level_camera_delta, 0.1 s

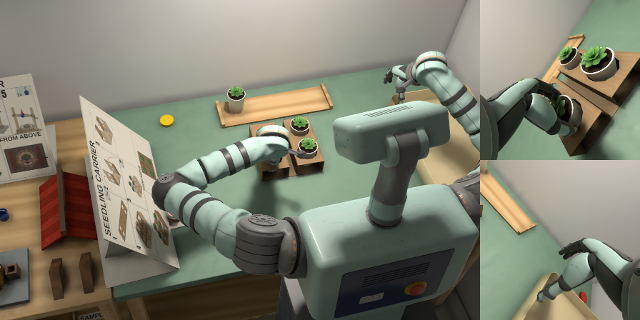R 462 1204 1126, 0 100 0, -29 0 96, 77, tips 13 -6 105, 18 84 106, 3 84 105. L 112 1296 968, 0 100 0, -1 0 -100, 48, tips 12 -6 104, 17 -66 105, 3 -68 105. Base. Camera 1363, 1 81 59, 100 -1 0

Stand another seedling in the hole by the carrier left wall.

R500500500500500500501t500500500i500499500m500501500 L501500500500501500486t500498500i500501500m500501500 B500500500
